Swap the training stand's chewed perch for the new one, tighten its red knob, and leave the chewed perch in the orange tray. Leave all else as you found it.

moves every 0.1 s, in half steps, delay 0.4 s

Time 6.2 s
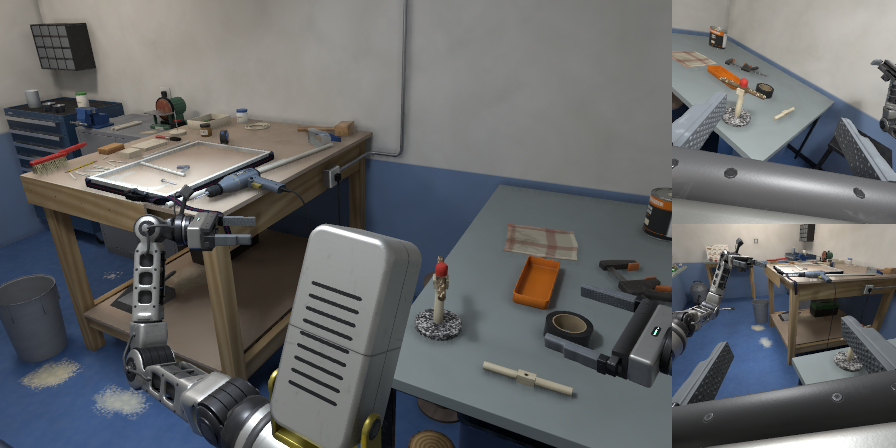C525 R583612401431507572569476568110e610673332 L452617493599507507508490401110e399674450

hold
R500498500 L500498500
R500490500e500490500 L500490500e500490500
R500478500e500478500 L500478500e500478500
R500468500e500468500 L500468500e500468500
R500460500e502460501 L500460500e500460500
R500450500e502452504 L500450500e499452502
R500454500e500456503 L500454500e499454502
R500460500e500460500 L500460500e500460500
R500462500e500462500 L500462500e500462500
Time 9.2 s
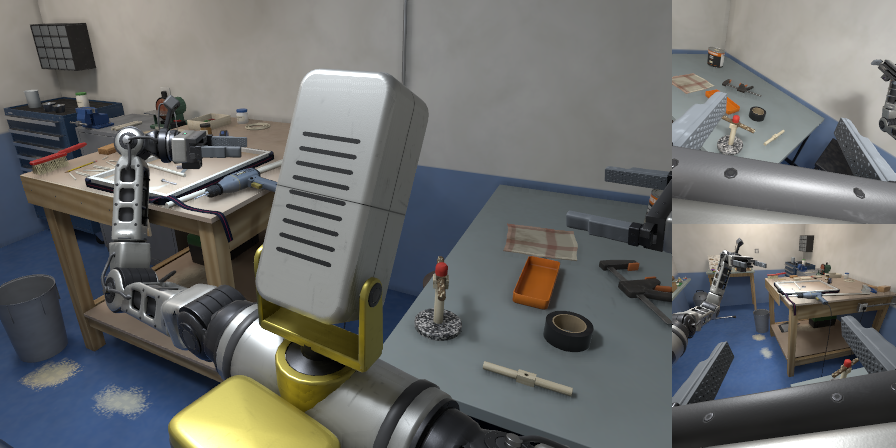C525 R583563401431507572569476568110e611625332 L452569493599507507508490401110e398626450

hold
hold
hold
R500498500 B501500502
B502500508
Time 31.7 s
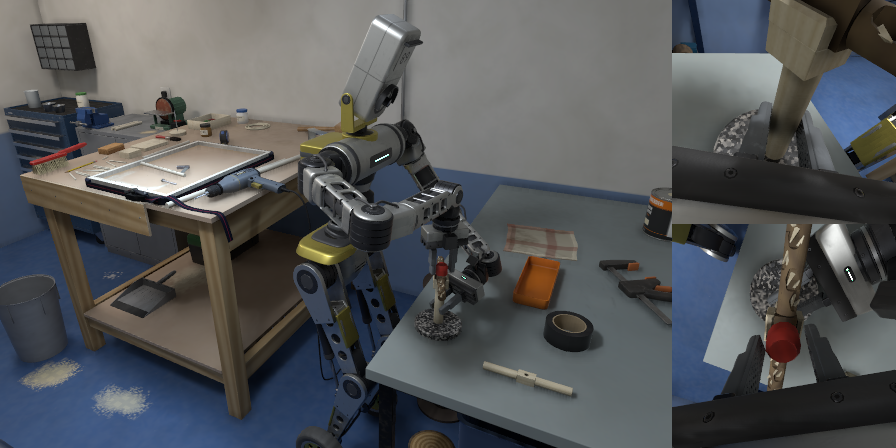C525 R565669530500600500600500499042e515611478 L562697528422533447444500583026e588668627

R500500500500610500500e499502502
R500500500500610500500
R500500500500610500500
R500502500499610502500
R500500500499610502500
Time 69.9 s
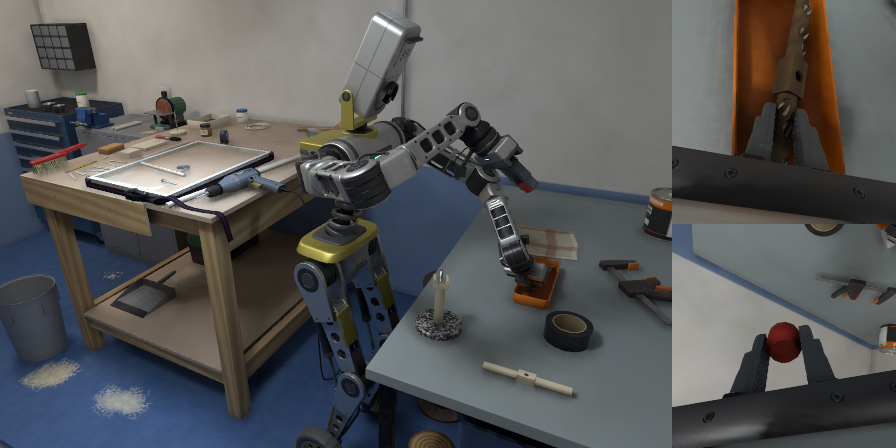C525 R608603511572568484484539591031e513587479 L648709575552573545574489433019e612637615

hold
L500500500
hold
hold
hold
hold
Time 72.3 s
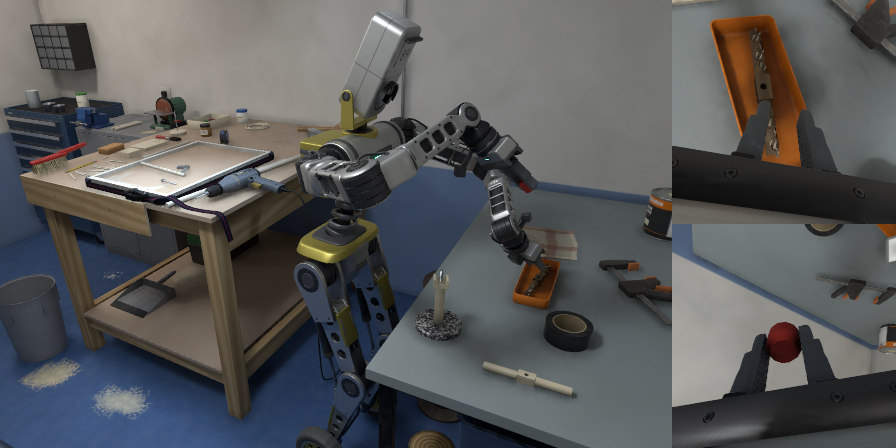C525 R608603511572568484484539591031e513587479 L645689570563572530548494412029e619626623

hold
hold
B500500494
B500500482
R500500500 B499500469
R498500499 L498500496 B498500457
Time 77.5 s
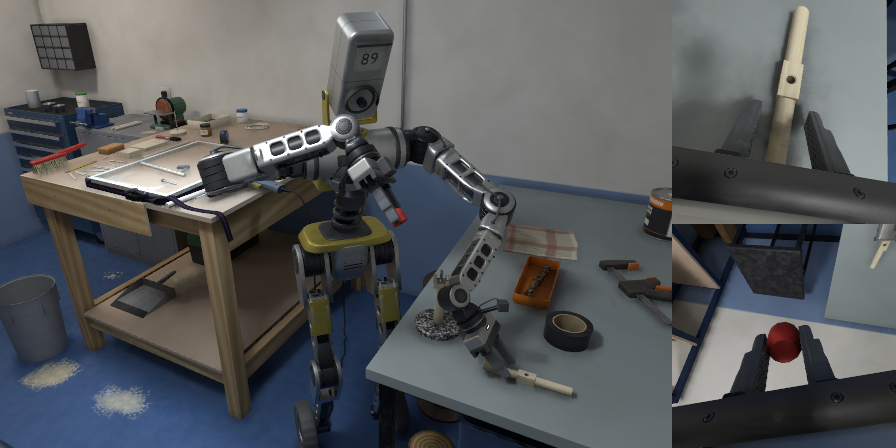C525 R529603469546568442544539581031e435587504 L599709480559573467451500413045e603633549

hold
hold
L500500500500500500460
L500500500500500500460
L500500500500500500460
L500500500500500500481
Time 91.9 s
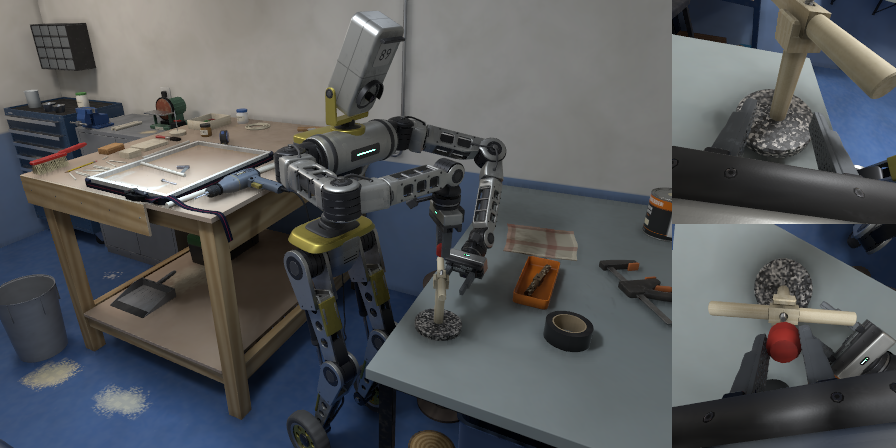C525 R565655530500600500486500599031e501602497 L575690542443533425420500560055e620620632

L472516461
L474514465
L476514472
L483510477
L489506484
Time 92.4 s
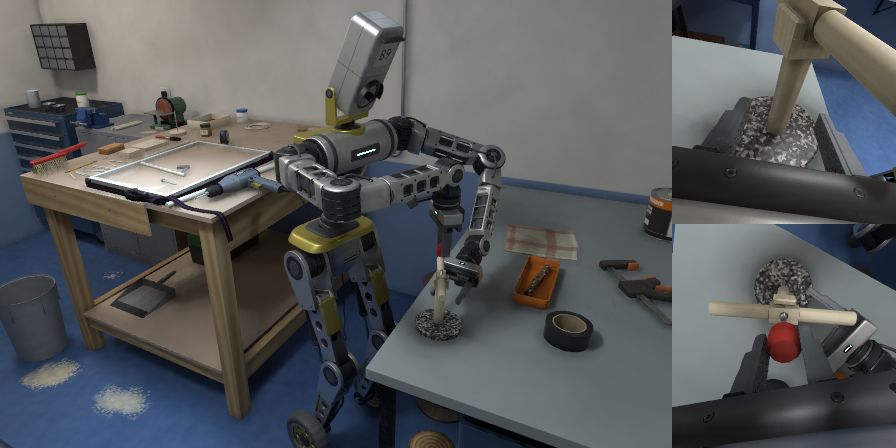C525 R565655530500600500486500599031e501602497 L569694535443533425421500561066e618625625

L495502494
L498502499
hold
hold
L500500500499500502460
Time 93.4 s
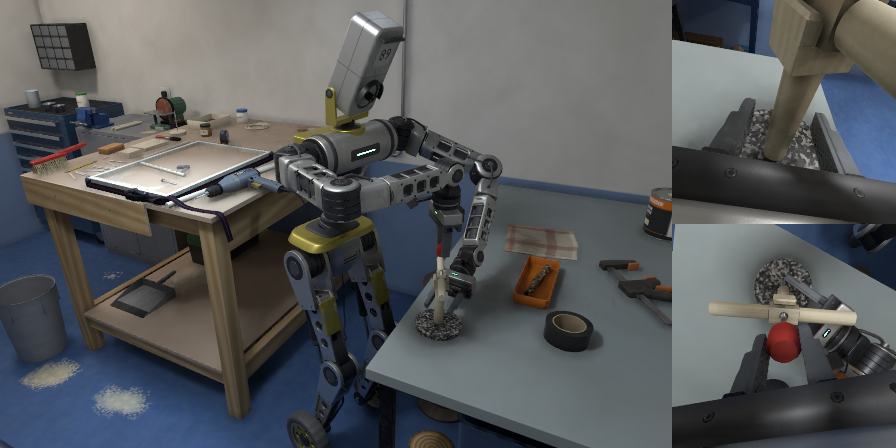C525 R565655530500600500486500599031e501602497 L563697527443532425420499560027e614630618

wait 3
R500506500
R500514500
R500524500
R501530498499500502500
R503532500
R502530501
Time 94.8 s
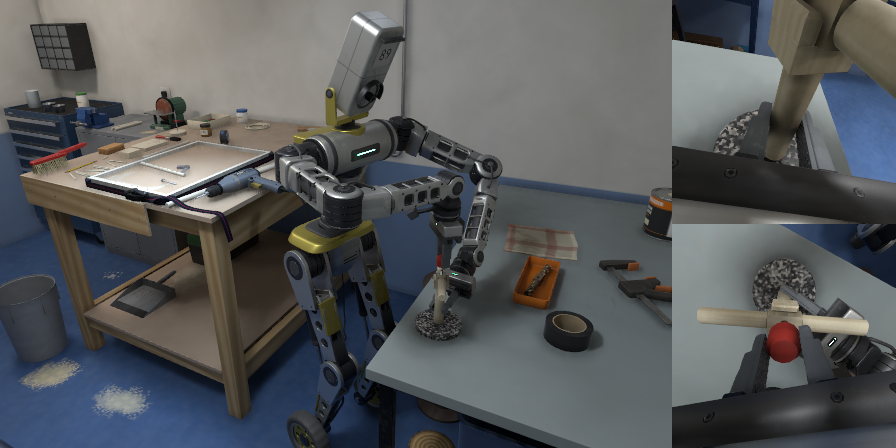C525 R565664530499600500485500599031e502606497 L563697527443532425420500561026e614630618

R500510500
R499508502
R500504500
R500504500
hold
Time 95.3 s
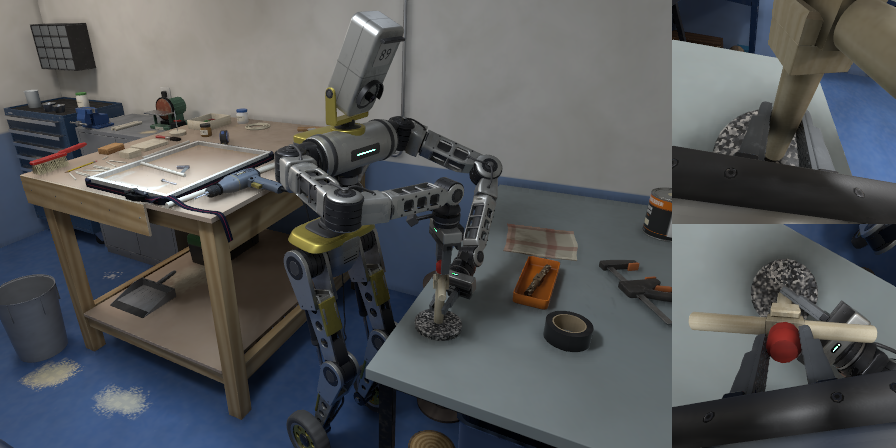C525 R566668530499600500486500599031e502609497 L563697527443532425420499561026e614630618

hold
R500504500500544500500
R500504500500588500500
R500504500500608500500
R500504500500610500500
R500504500500610500500
R500504500500610500500
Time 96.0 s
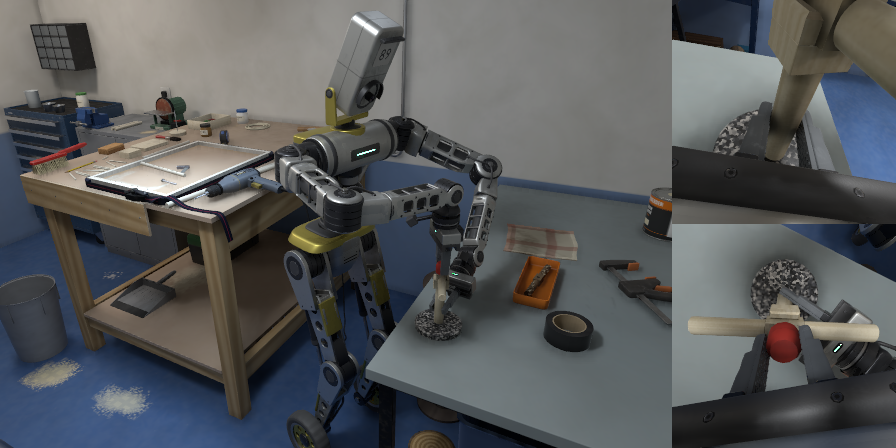C525 R565668530500600500497500600031e502609497 L563697527443532425420500560026e614630618

R500504500500610500500
R500504500500610500500
R500504500500610500500
R500504500500608500500e500500500
R500504500500608500500
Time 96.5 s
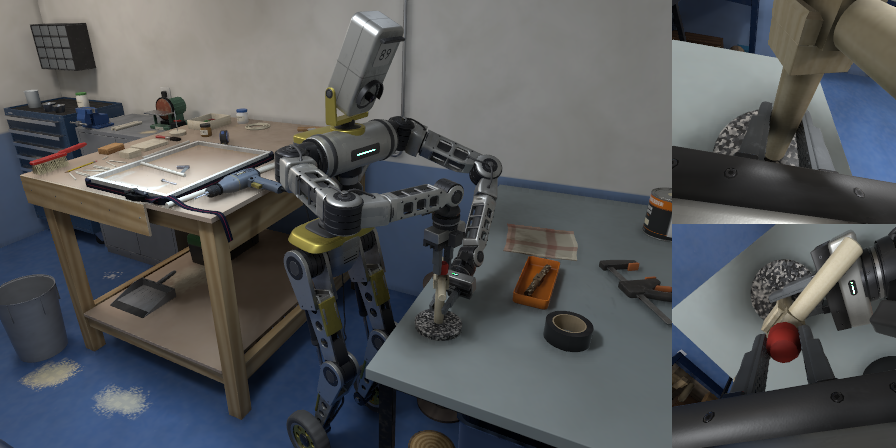C525 R565668530500600500587500548031e501611497 L563697527443532425420500560026e614630618

R500504500500610500500
R502502501500610500500
R502502501500610500500
R500502500500610500500
R500502500500610500500
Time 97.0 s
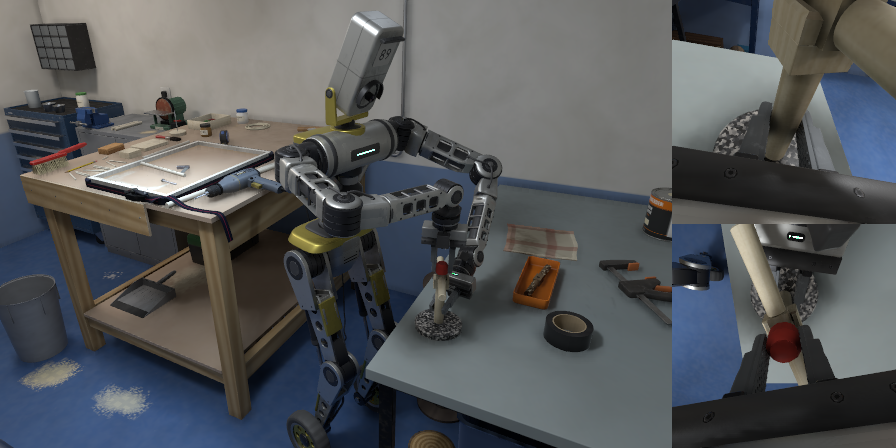C525 R565668530500600500593500462031e501611497 L563697527443532425420500560026e614630618

R500502500500610500500
R500502500500610500500
R500502500500610500500
R500502500500608500500
R500502500500608500500
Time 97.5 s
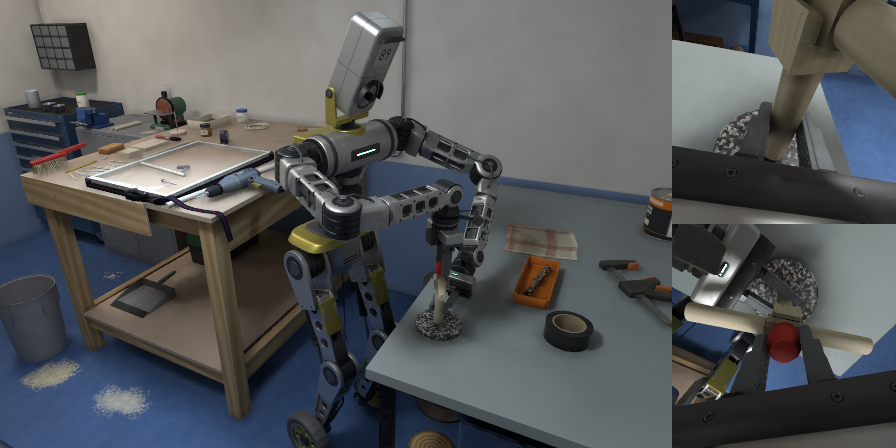C525 R565668530500600500508500400031e501614497 L563697527443532425420500561026e614630618

R500502500500610500500
R500502500500610500500
R500502500500608500500
R500502500500608500500
R500502500500608500500
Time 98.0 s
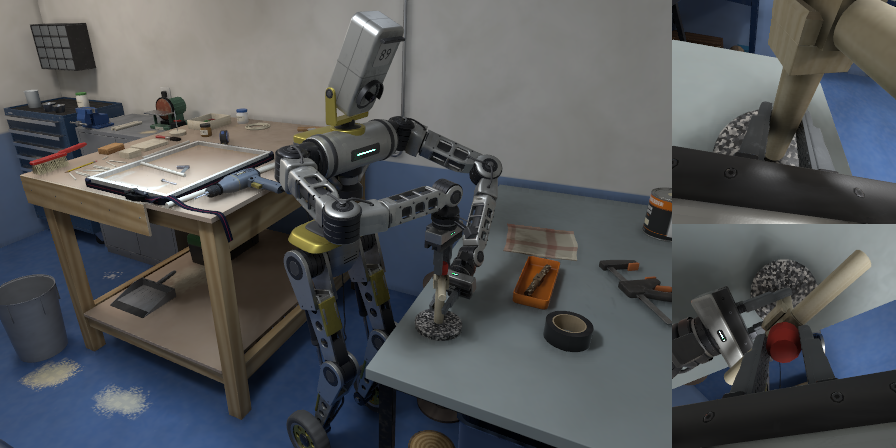C525 R565668530501600500427500432031e501616498 L563697527443532425420500561026e614630618

R500502500500608500500
R500502500500602500500
R500502500500564500500
R500502500500524500500
hold
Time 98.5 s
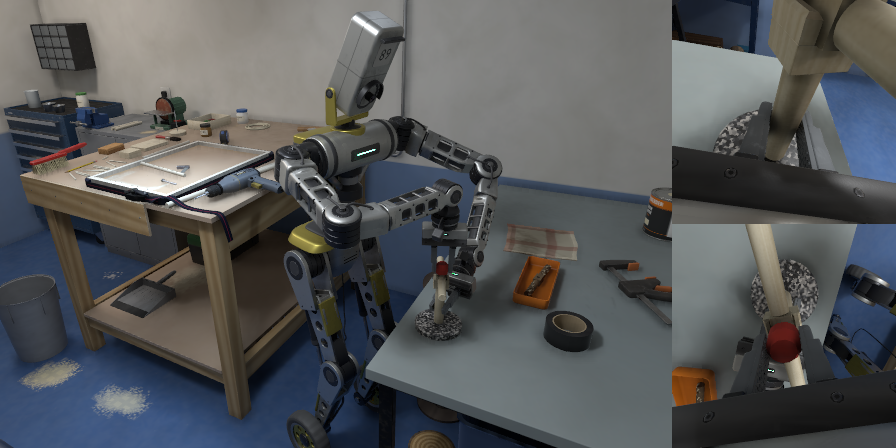C525 R565668530500600499403500525031e501619498 L563697527443532425420500561026e614630618

hold
R500502500500454500511
R500502500500408500500
R500502500500390500500
R500498500500390500500
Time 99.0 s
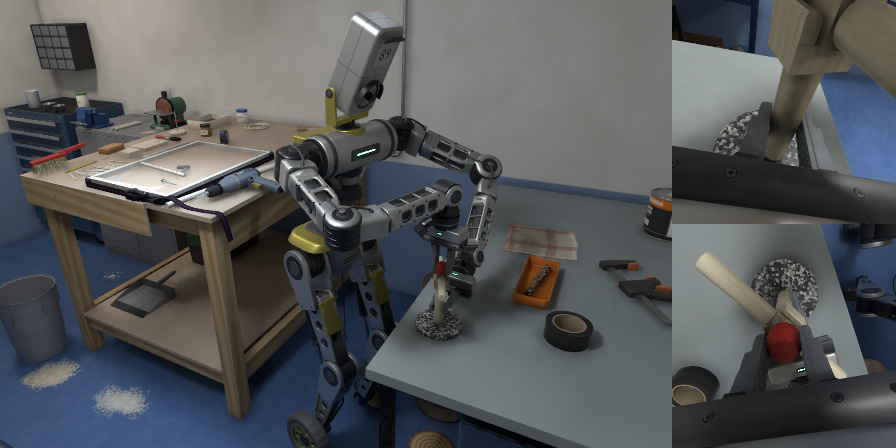C525 R565668530500600499427500568031e501621499 L563697527443532425420500561026e614630618

R500498500500390500500
R500500500500388500500
R500500500500390500500
R500500500500390500500
R500500500500390500500
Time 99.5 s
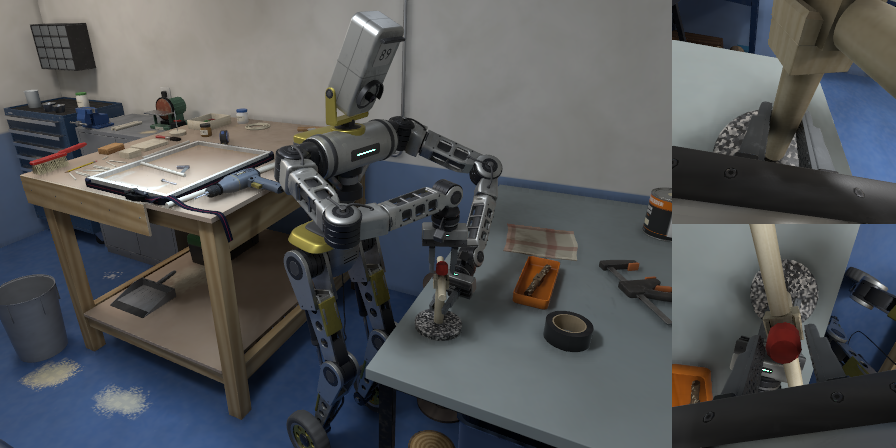C525 R565669530500600500400500502042e501619498 L563697527443532425420500561026e614630618

R500500500500390500500
R500500500500390500500
R500500500500390500500
R500500500500390500500
R500500500500390500500
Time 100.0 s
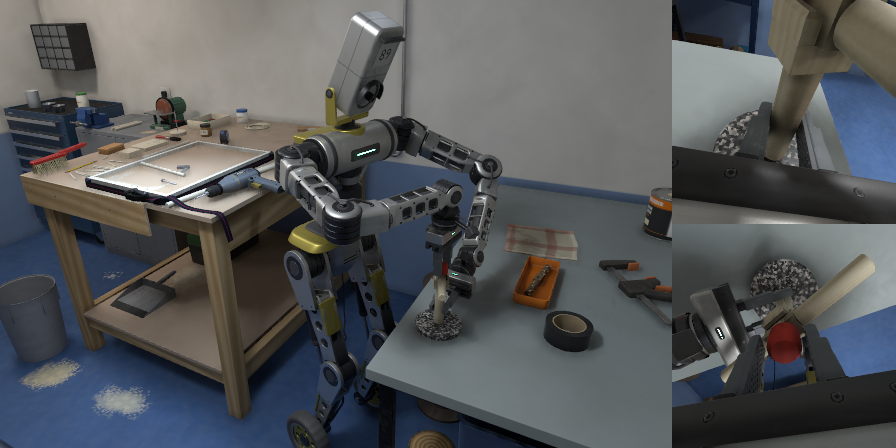C525 R565669530500600500455500411042e501615498 L563697527443532425420500561026e614630618

R500500500500390500500
R500498500500390500500
R500498500500390500500
R500500500502390501500
R500502500502390501500
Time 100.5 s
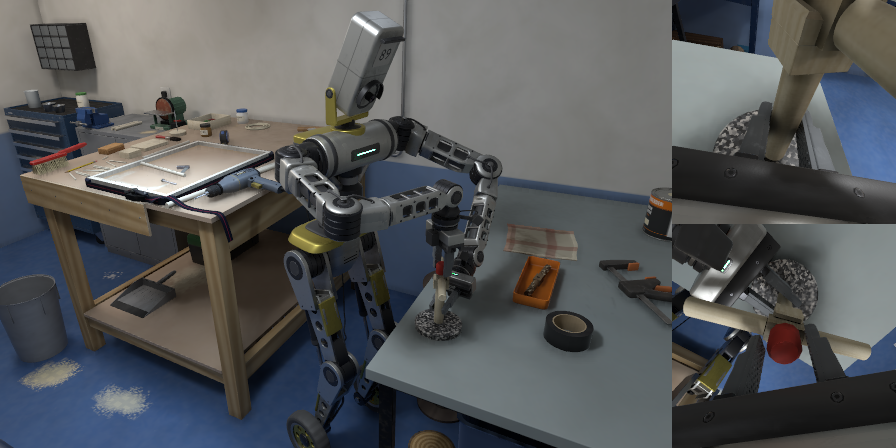C525 R566669530500600500552500415042e501613497 L563697527443532425420500561026e614630618

R500500500500390500500
R500500500500390500500
R500500500500390500500
R500500500500390500500
R499500502500388500500
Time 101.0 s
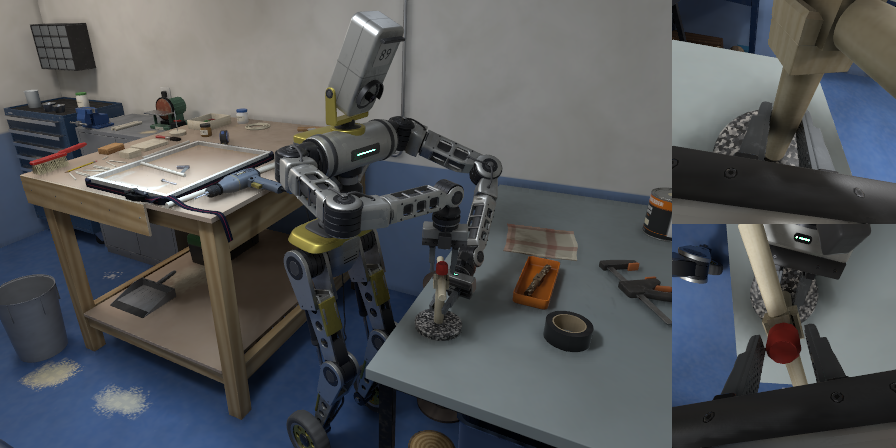C525 R566669530500600501599501490042e501612497 L563697527443532425420500561026e614630618

R499500502500388500500
R500500500500390500500
R500500500500390500500
R500500500500398500500
R500500500500436500500
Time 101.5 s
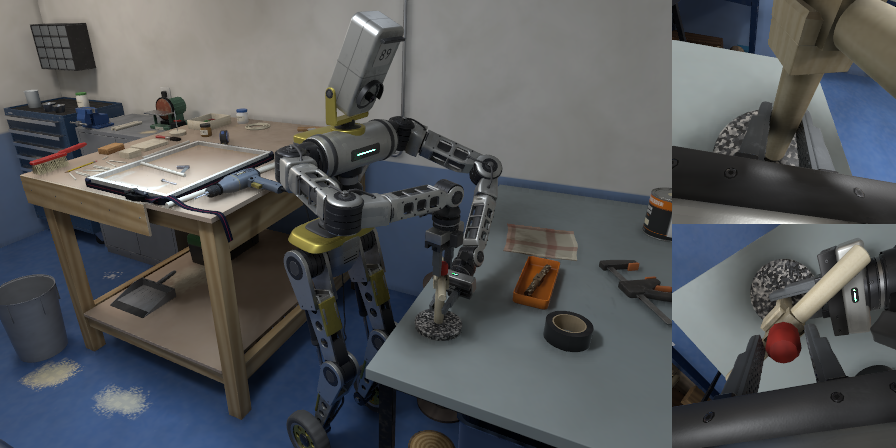C525 R566669530500600500561500579042e502610497 L563697527443532425420500561026e614630618

R500500500500476500500
hold
hold
R500498500500546500460
R500500500500592500460
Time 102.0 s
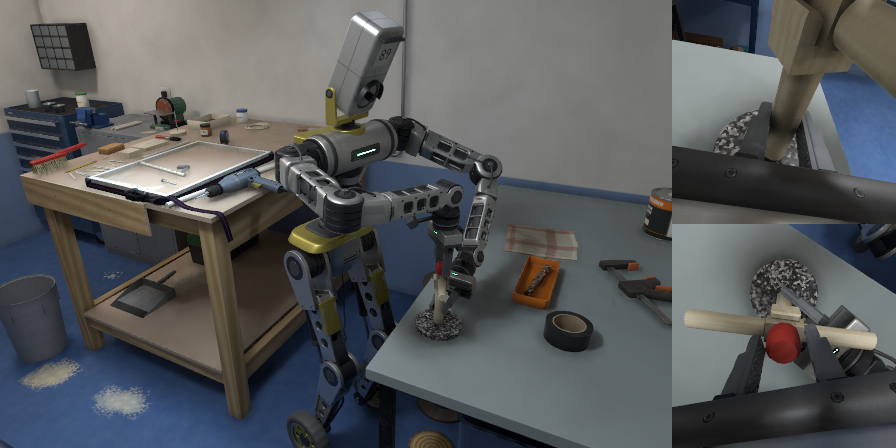C525 R566669530500600500476500597042e502609497 L563697527443532425420500561026e614630618

R500500500500610500463
R500500500500610500500e500498500
R499500502500610500500
R499500502500610500500
R499500502500610500500
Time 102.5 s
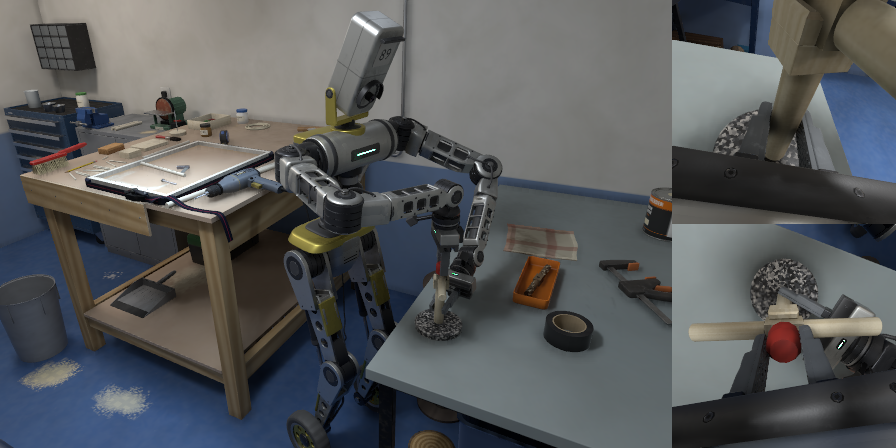C525 R566668530500600500508500600031e502610497 L563697527443532425420500560026e614630618

R499500502500610500500
R499500502500610500500
R500500500500610500500
R502500501500610500500
R502500501500610500500
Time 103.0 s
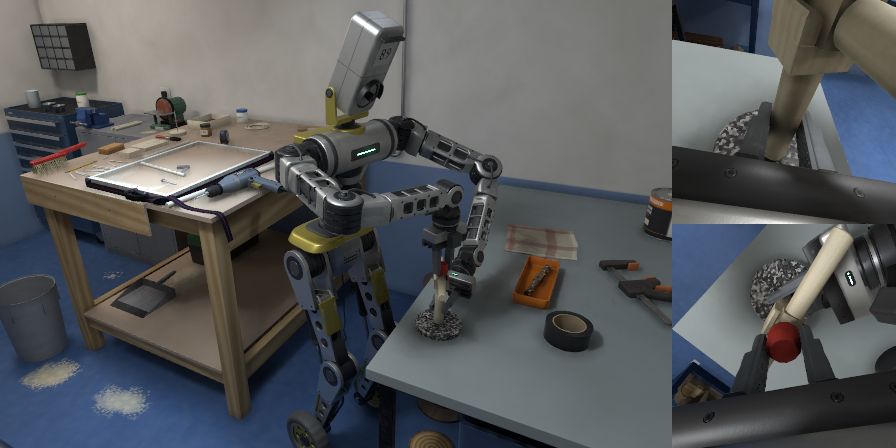C525 R566668530500600500589500546031e501610497 L563697527443532425420500561026e614630618

R502500501500610500500
R500502500501610498500
R500502500501610498500
R502500501500612500500
R502500501500612500500
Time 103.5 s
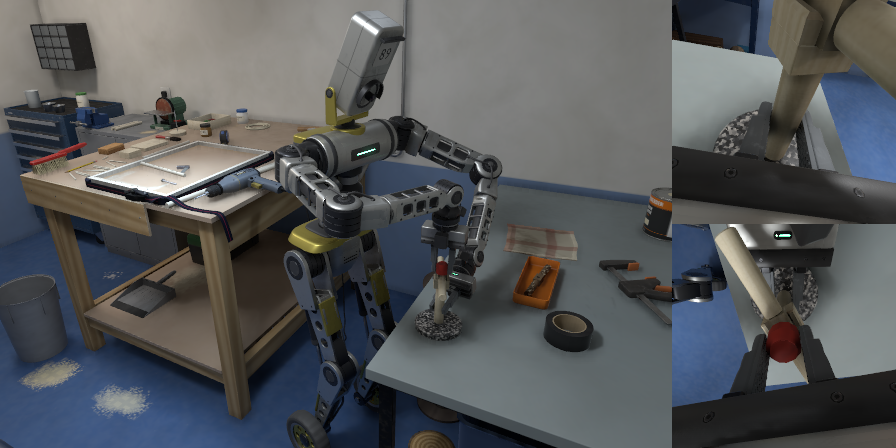C525 R566668530500600500580500440031e501613497 L563697527443532425420499560026e614630618

R502500501500610500500
R500502500500610500500
R500500500500610500500
R500500500500610500500e500502500
R500500500500610500500
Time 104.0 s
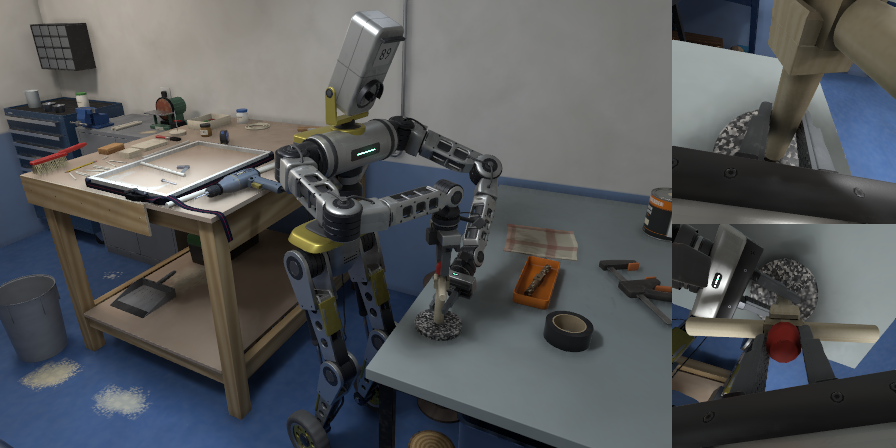C525 R566668530500600500501500400031e501615498 L563697527443532425420499560026e614630618

R500500500500612500500
R500500500500612500500
R500500500500610500500
R500500500500610500500
R500500500500610500500
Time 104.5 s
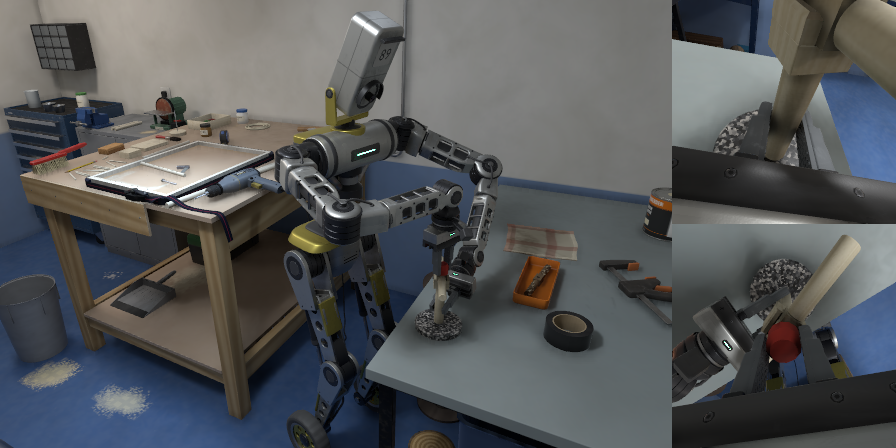C525 R565669530500600500411500455031e501617498 L563697527443533425420499560026e614630618

R500500500500602500500
R500500500500566500500
hold
R500500500500504500500
hold
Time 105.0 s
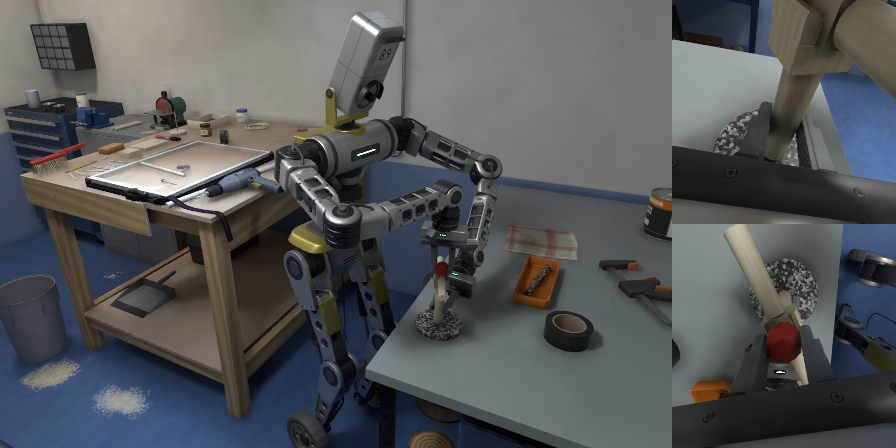C525 R566669530500600500410500544031e501619498 L563697527443533425420500561026e614630618

R500500500500492500511
R500500500500454500500
R500500500500414500500
R500500500500394500500
R500500500500390500500
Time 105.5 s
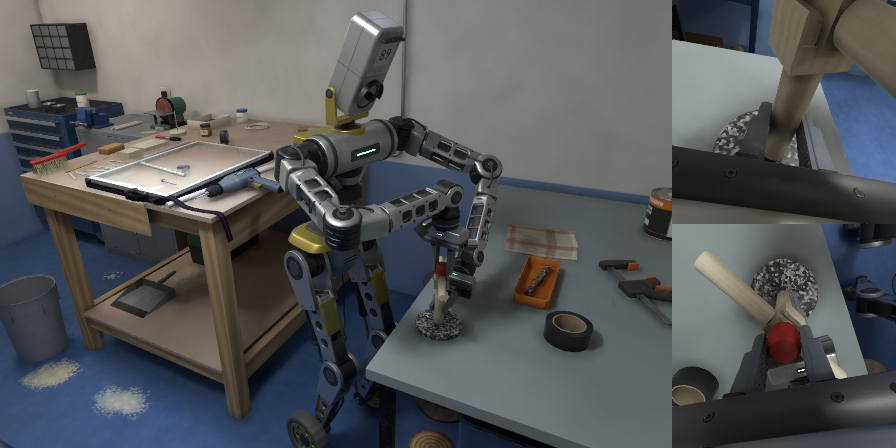C525 R566669530500600500427500568031e501620499 L563697527443533425420500561026e614630618

R500500500500390500500
R500500500500390500500
R500500500500390500500
R498498499500390500500
R498500499500390500500
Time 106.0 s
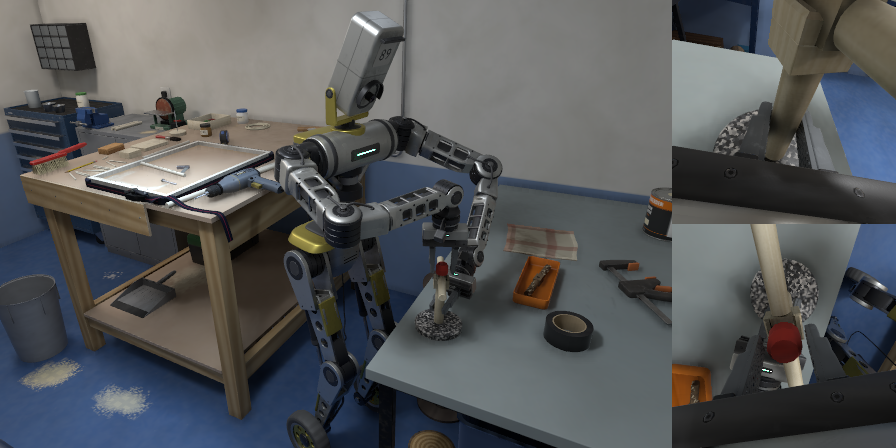C525 R566669530500600500400500501042e501618498 L563697527443533425420499560026e614630618

R500500500500390500500
R502500501500390500500
R499500502500390500500
R499500502500390500500
R500500500501390498500
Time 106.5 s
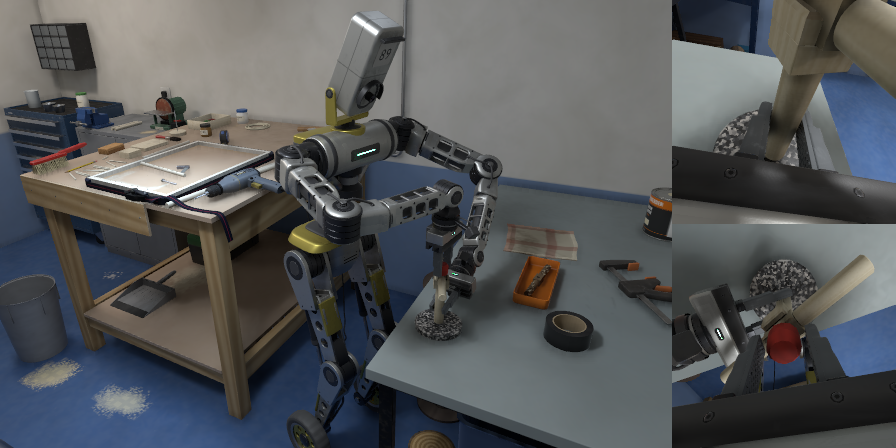C525 R566669530500600500455500411042e501615498 L563697527443532425420500560026e614630618

R500500500501390498500
R498500499500390500500
R500498500499390502500
R500500500500390500500
R500500500500390500500
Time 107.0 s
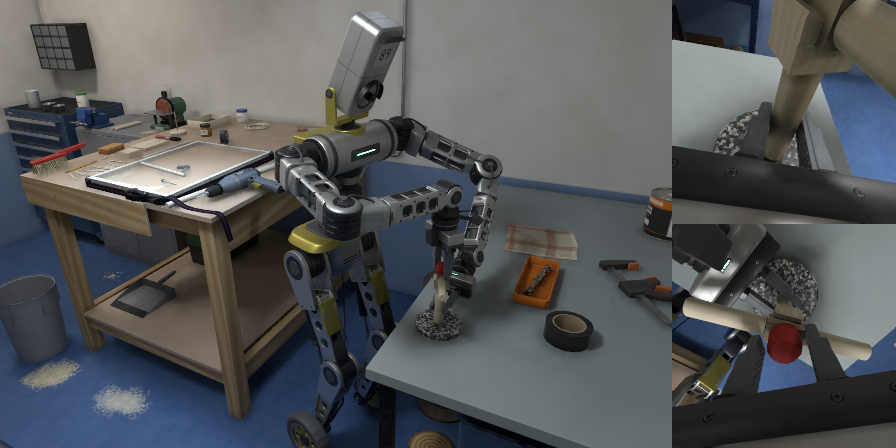C525 R566669530501600500543500410042e501613497 L563697527443532425420500560026e614630618

R500500500500390500500
R502500501500390500500
R500500500500390500500
R498500499500390500500
R498500499500390500500
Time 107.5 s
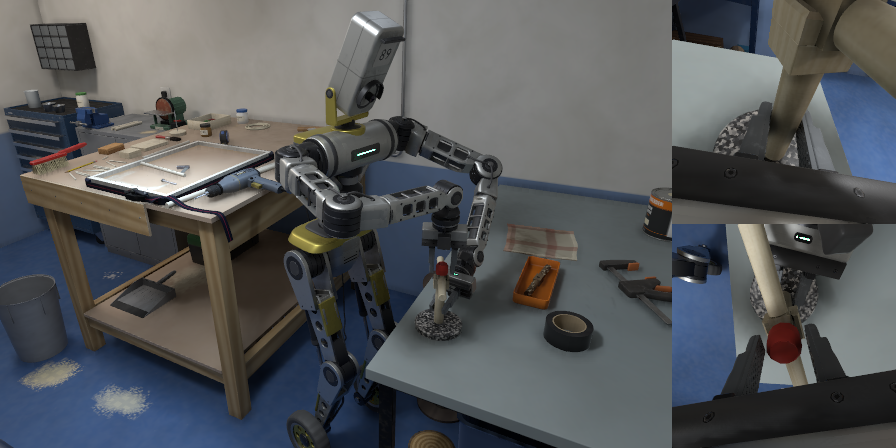C525 R565669530500600500600500500042e501611497 L563697527443532425420500560026e614630618

R500500500500390500500
R500500500500390500500
R500500500500390500500
R500500500500398500500
R500500500500436500500
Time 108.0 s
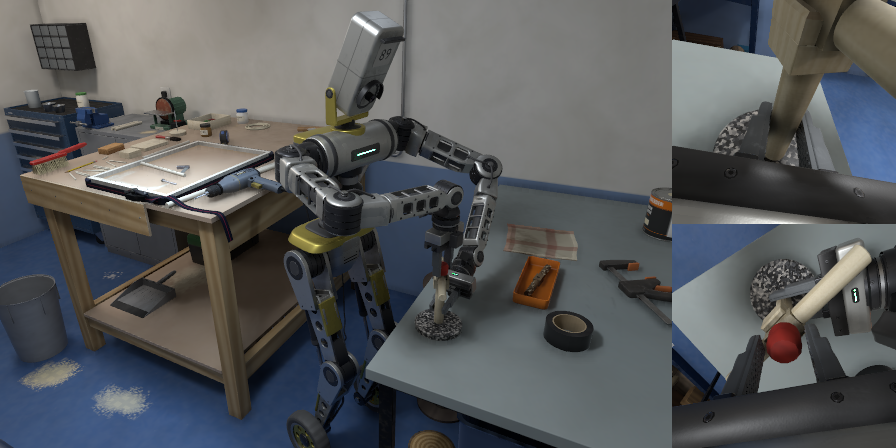C525 R565669530500600500561500579042e501610497 L563697527443532425420499560026e614630618

R500500500500476500500
hold
hold
R500500500499546502460
R500500500499590502460
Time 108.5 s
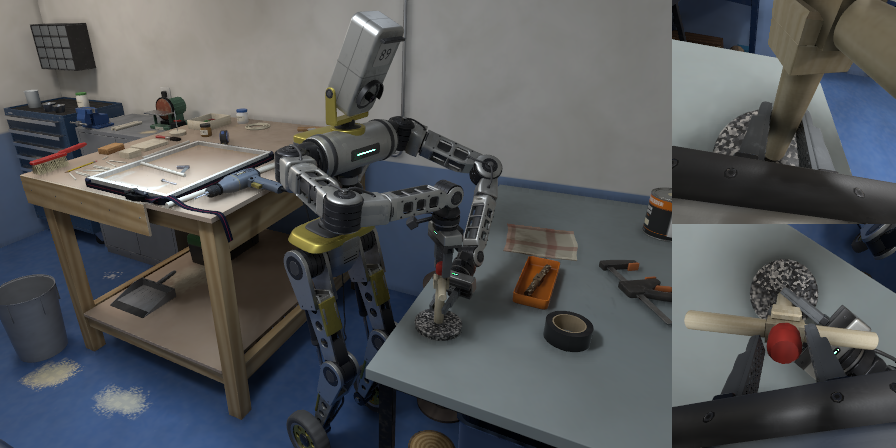C525 R566669530500600500476500597042e501609497 L563697527443532425420499560026e614630618

R500500500500608500469
R500500500500610500500
R500500500500610500500
R500500500500610500500e500498500
R500500500500612500500
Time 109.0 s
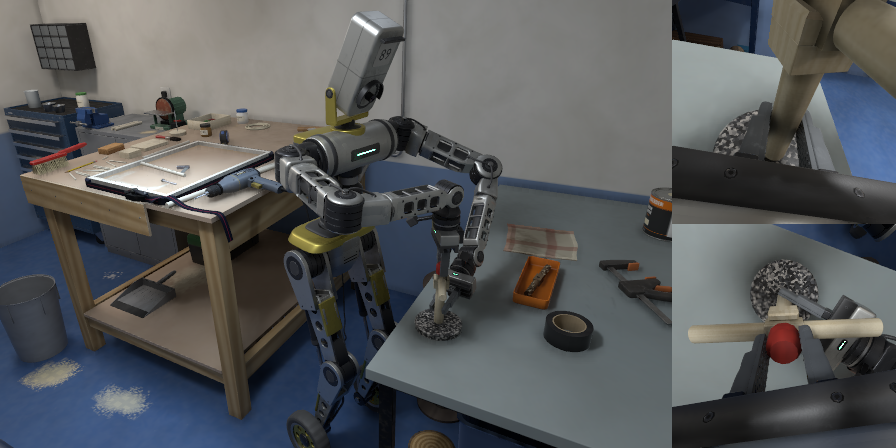C525 R566669530499600500508500600031e502610497 L563697527443532425420499560026e614630618

R500500500500612500500
R500500500500610500500
R500500500500610500500
R500500500500610500500
R500500500500610500500
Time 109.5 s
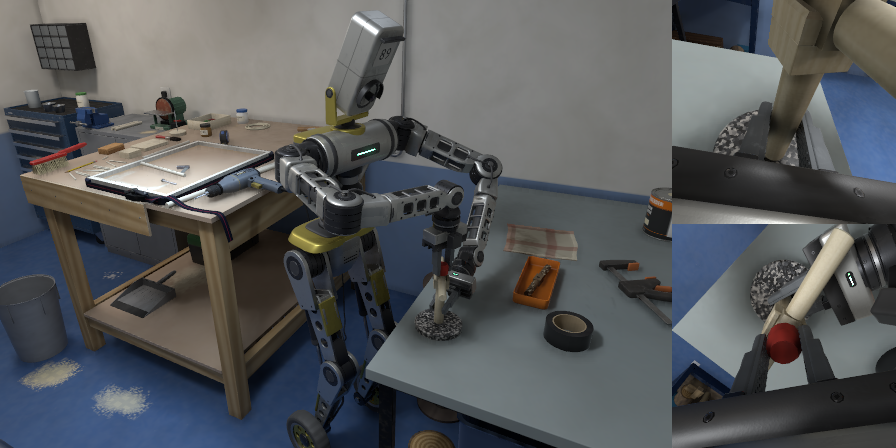C525 R566669530500600501593500536031e501611497 L563697527443532425420499560026e614630618

R500500500500610500500
R500500500500610500500
R500500500500610500500
R500500500500612500500
R500500500500612500500
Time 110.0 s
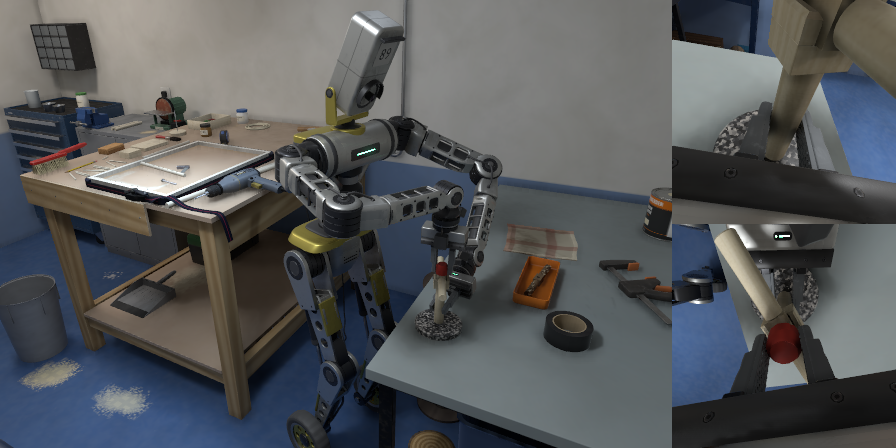C525 R566669530500600501586500448031e501612497 L563697527443532425420500560026e614630618

R500500500500610500500
R500500500500610500500
R500500500500610500500
R500500500500610500500
R500500500500610500500
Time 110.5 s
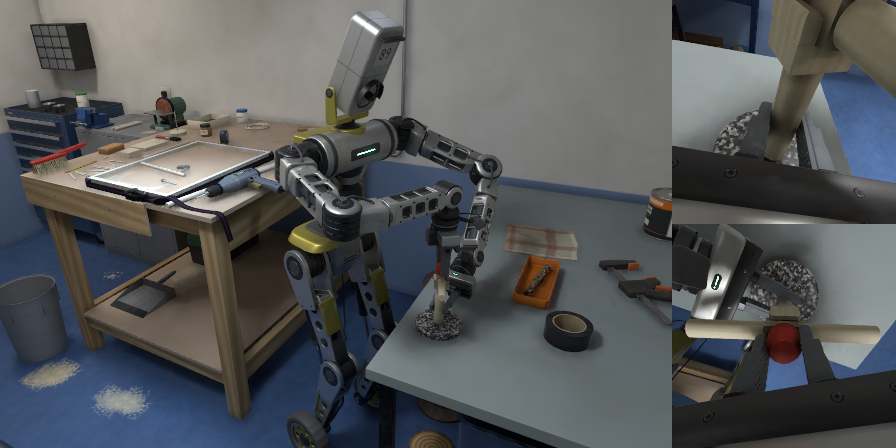C525 R566669530501600500500500400031e501614497 L563697527443532425420500560026e614630618

R500500500500610500500
R500500500500610500500e502504501
R500500500500612500500
R500500500500612500500
R500500500500610500500
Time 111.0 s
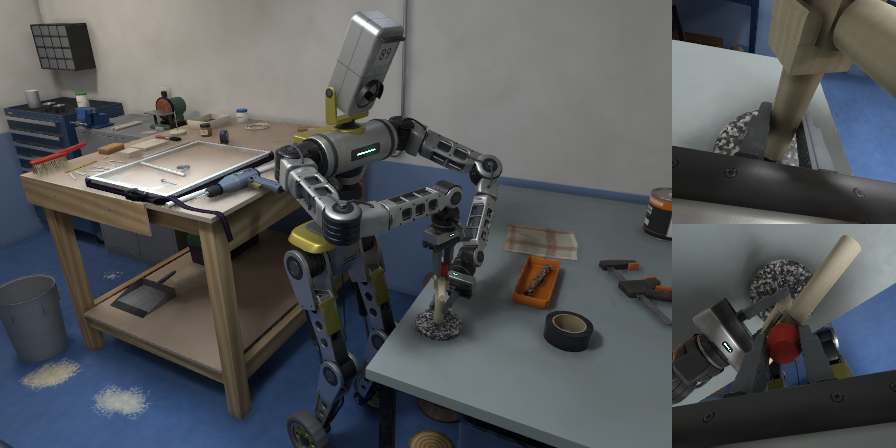C525 R566669530500600500410500456031e501618498 L563697527443532425420500561026e614630618

R500500500500602500500
R500500500500566500500
hold
hold
hold
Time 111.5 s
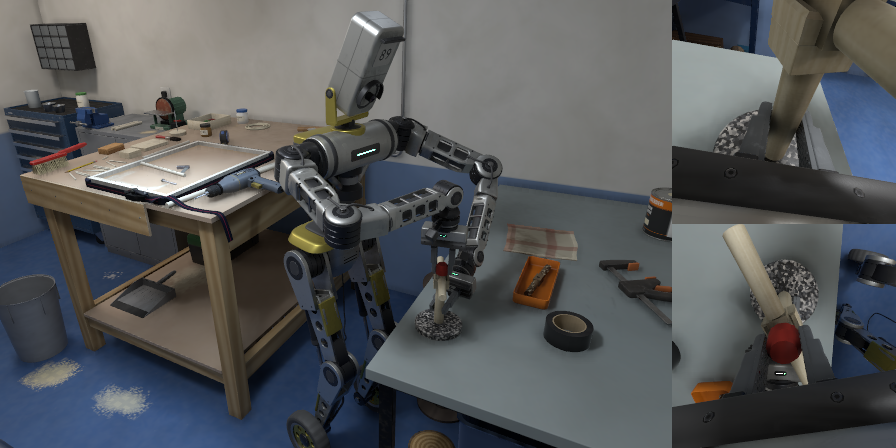C525 R565669530500600499415500553031e501620499 L563697527443532425420500560026e614630618

R500500500500454500511
R500500500500410500500
R500500500500392500500
R500498500500390500500
R500498500500390500500
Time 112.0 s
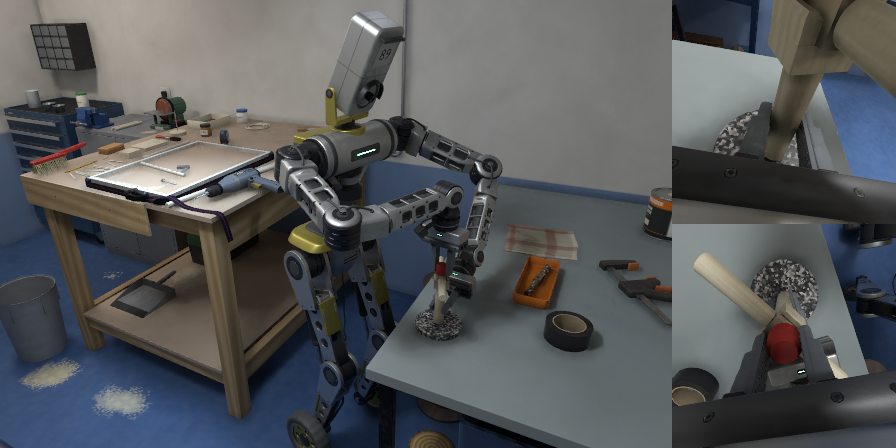C525 R565669530500600500425500566031e501620499 L563697527443532425420499560026e614630618

R499500502500390500500
R499500502500390500500
R500500500500390500500
R500500500500390500500
R500500500500390500500
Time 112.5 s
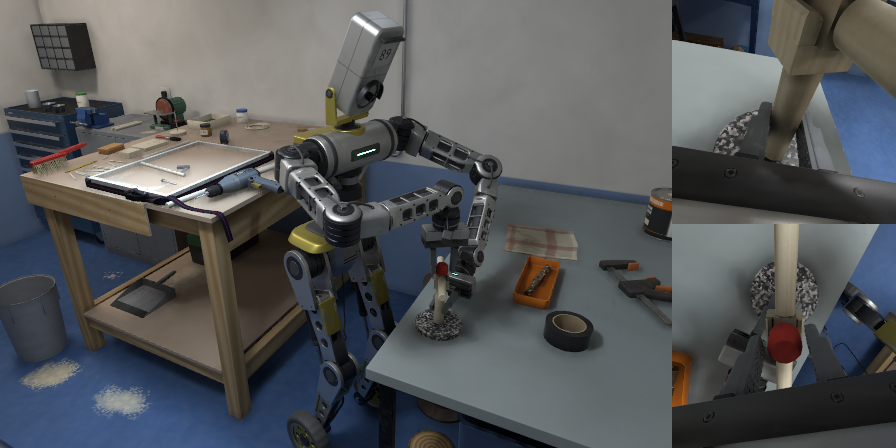C525 R566669530500600499404500472042e501617498 L563697527443532425420500560026e614630618

R500500500500390500500
R500500500500390500500
R500500500500390500500
R500500500500390500500
R500500500502390501500
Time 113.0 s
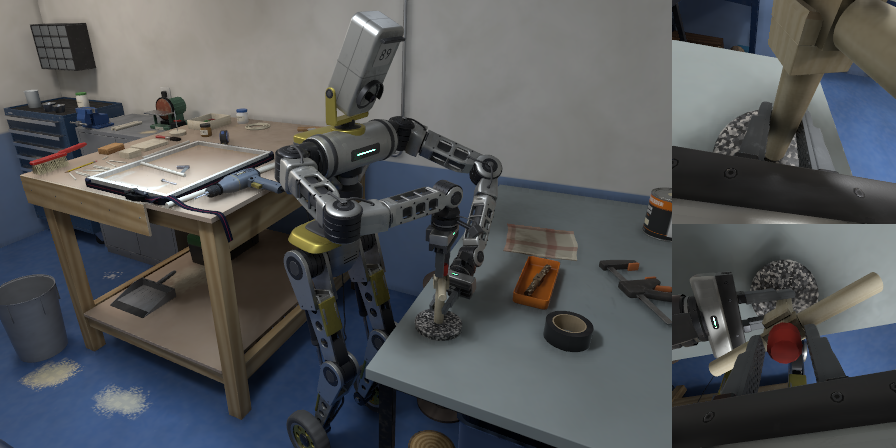C525 R566669530500600500464500407042e501615498 L563697527443532425420500560026e614630618

R498500499502390501500
R500500500500390500500
R500498500500390500500
R500498500500388500500
R500500500501388498500
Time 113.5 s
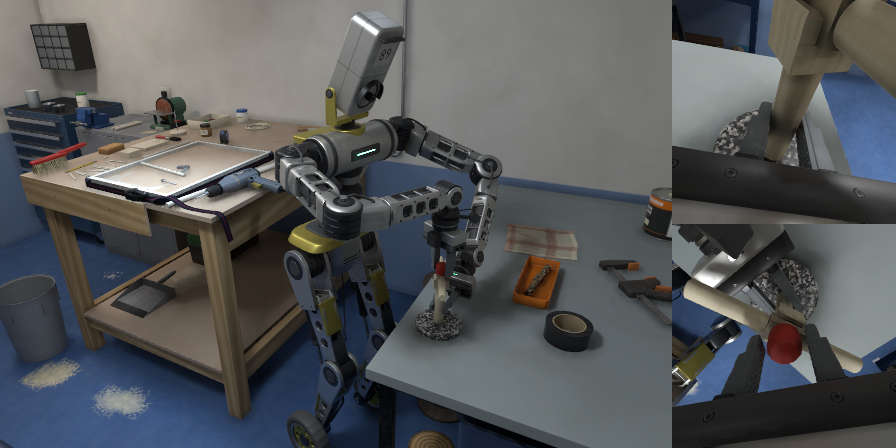C525 R566669530500600500560500420042e501613497 L563697527443532425420500560026e614630618

R499500502500390500500
R500500500500390500500
R500500500500390500500
R498500499500390500500
R500500500500390500500
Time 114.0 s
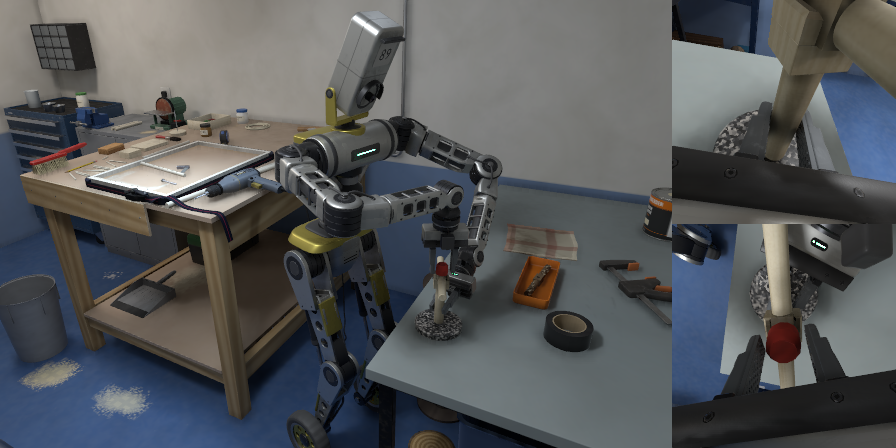C525 R566669530500600500598500520042e501611497 L563697527443532425420500560026e614630618

R500500500500390500500
R500500500500390500500
R500500500500398500500
R500500500500436500500
R500500500500476500500
